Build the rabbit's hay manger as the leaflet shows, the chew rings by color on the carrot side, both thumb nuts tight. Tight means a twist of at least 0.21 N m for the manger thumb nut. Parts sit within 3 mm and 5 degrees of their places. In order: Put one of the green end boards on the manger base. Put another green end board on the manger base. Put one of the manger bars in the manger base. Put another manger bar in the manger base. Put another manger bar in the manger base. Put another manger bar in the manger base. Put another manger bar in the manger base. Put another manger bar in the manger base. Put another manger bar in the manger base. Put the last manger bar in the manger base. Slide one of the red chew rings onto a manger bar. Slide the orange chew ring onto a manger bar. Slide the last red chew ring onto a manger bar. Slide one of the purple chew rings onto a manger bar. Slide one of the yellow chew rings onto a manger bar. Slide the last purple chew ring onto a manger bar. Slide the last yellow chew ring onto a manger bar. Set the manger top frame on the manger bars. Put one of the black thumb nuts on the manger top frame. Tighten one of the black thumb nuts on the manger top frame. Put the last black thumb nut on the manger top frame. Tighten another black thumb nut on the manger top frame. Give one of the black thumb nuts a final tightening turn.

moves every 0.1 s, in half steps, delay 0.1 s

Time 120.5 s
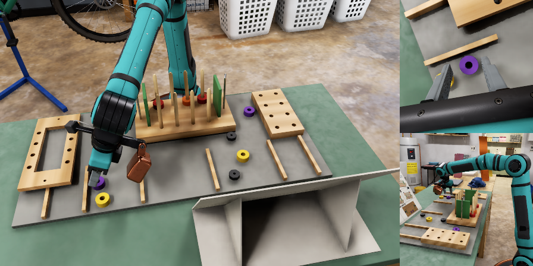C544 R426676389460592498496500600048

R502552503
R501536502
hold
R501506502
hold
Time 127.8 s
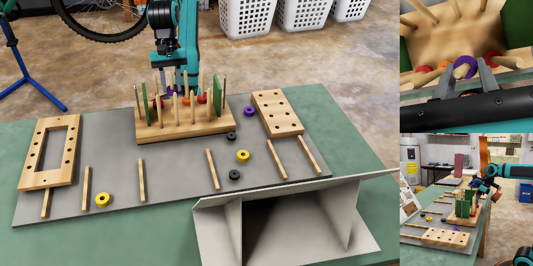C544 R475664466507592460402500482035

R498562501
R500548503
R501530502
R501516502
hold
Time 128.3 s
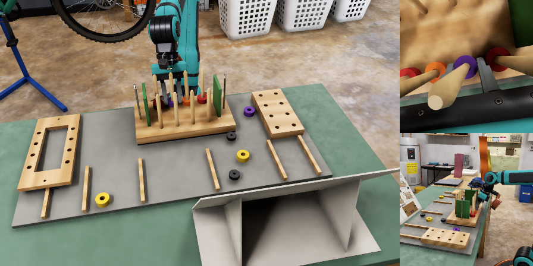C544 R475676466507592460402500482035

hold
hold
R500500500500500500510
R500500500500500500506
hold
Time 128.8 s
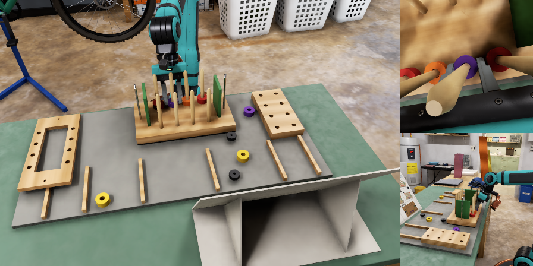C544 R475677466507592460402500482035

hold
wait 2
R497474512
R495446524
R492402540
R491368551
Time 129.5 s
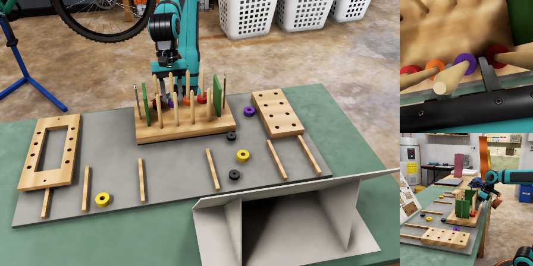C544 R474674467507592460402500482041

R491346551
R493340542500498500517
R503354520500492500500
R517376493499484498500
R545404453499464498500
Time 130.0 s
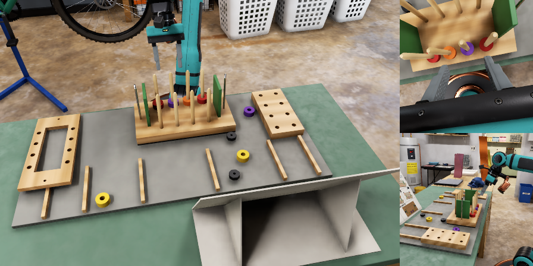C544 R473646475508591460402500480058

R573430417497442500500
R598454387497422500500
R615474369496408498500
R624490360496402495500
R625502359496398495500
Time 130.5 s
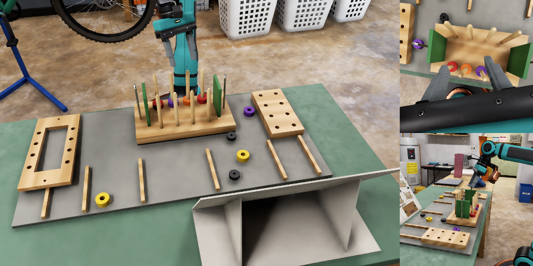C544 R486634461521591465414500448058

R625522362496398495500
R621542367498402494500
R614570375498408494500
R604594385498414494500
R592618398498422494500
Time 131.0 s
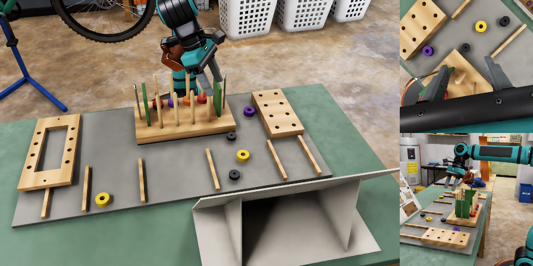C544 R510640433541590486468501405058

R581636411498432494500
R571644421499440496500
R564644431499448496500
R550622446500458497500
R538594460500468497500
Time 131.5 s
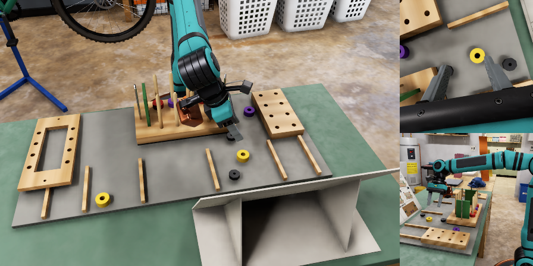C544 R525665417546589505510500401058

R522556476499480498500
hold
hold
hold
hold
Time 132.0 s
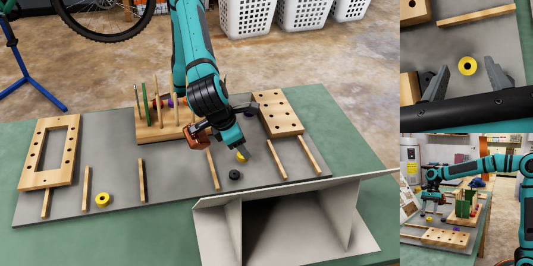C544 R529675412546588510521500402058

R500520503
R500542503
R498556504
R500554503
R500536503
R500520503
